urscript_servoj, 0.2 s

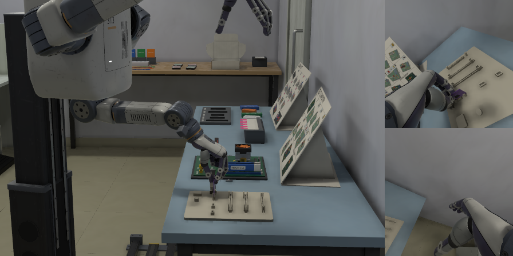R joints 113 18 -78 112 -100 101 -89, 451 17 1336, 0 0 -100, 100 0 0, 96, tips 15 -12 123, 21 106 124, 4 106 125, -13 107 122, -28 104 102. L joints -37 14 0 130 -4 -57 25, 314 273 868, 1 0 -100, -98 -22 -1, 0, tips 15 -41 124, 24 -53 126, 6 -53 125, -10 -40 61, -21 -40 55. Torso joints 845. Base. Camera 749 -1410 1431, -28 93 -23, 96 29 0
servoj([1.9647, 0.3180, -1.3686, 1.9527, -1.7509, 1.7700, -1.5491]) # right
rq_move(0) # right
set_thumb([0.015, -0.012, 0.123]) # right
set_index([0.021, 0.106, 0.124]) # right
set_middle([0.004, 0.106, 0.125]) # right
set_ring([-0.013, 0.107, 0.122]) # right
set_little([-0.028, 0.104, 0.102]) # right
servoj([-0.6400, 0.2477, 0.0082, 2.2633, -0.0619, -0.9998, 0.4426]) # left
rq_move(255) # left
set_thumb([0.015, -0.041, 0.124]) # left
set_index([0.024, -0.053, 0.126]) # left
set_middle([0.006, -0.053, 0.125]) # left
set_ring([-0.010, -0.040, 0.061]) # left
set_little([-0.021, -0.040, 0.055]) # left
set_torso([0.845])
set_base([0.000, 0.000, 0.0000])

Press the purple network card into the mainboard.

servoj([1.9654, 0.3174, -1.3683, 1.9538, -1.7503, 1.7707, -1.5475]) # right
servoj([-0.6602, 0.2834, 0.0503, 2.3459, -0.0065, -1.0623, 0.4362]) # left
set_thumb([0.017, -0.055, 0.118]) # left
set_index([0.021, -0.043, 0.122]) # left
set_middle([0.005, -0.047, 0.122]) # left
set_ring([-0.010, -0.040, 0.059]) # left
set_little([-0.021, -0.040, 0.053]) # left
